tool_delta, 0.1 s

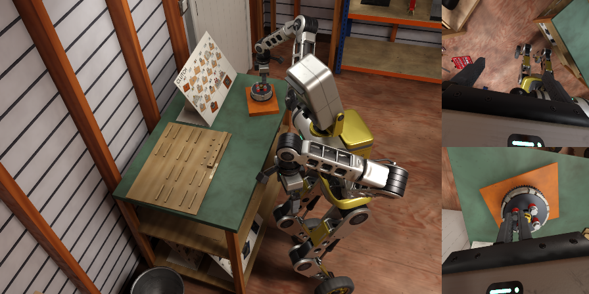R 78 1398 1659, 0 100 0, -1 0 -100, 11. L 94 1060 737, 0 100 0, -24 0 97, 110. Base. Camera 1527, -7 75 66, 100 10 0

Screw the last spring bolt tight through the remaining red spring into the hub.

R499499499501499499515 L500500500 B500500500
